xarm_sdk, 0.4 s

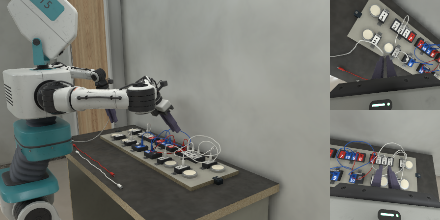R 554 -234 180, 58 -1 -82, 0 -100 2, 18. L 457 202 154, 27 -2 -96, 63 -76 19, 11. Base. Camera -234 -1322 554, 55 81 -21, 82 -56 -3
right.set_servo_cartesian([554.1, -234.3, 180.2, 178.9, -35.3, 0.5])
right.set_gripper_position(123)
left.set_servo_cartesian([457.0, 201.7, 154.2, 169.1, -11.0, 41.7])
left.set_gripper_position(70)
base.move(0.0, 0.0, 0.0)

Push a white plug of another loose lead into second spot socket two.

right.set_servo_cartesian([554.2, -234.5, 179.9, 178.9, -35.3, 0.5])
left.set_servo_cartesian([495.4, 246.6, 146.0, 174.4, -25.5, 31.4])
left.set_gripper_position(2)
